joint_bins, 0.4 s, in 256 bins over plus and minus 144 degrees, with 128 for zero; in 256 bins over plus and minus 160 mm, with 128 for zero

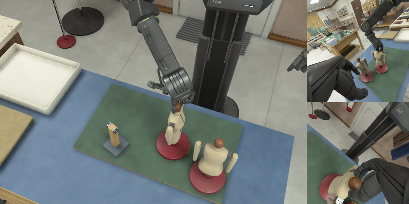R joints 105 20 -128 71 136 -81 -132, 530 -138 289, 22 -5 -98, -95 23 -22, 35, tips 12 15 104, 20 63 105, 5 63 105, -9 34 55, -18 33 50. L joints 135 71 -122 121 116 -53 15, 433 190 464, -18 -26 -95, -82 57 0, 24, tips 12 -14 104, 13 -64 106, 5 -37 62, -8 -34 56, -18 -33 50. Torso joints 872. Base. Camera 1134 -91 1149, -57 -12 -81, -20 98 0

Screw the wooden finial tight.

129 128 127 128 129 129 127 111 128 128 128 128 128 128 128 128 128 128 128 128 128 128 128 128 128 128 128 128 128 128 77 128 128 128 128 128 128 128 128 128 128 128 128 128 128 128 128 128 128 128
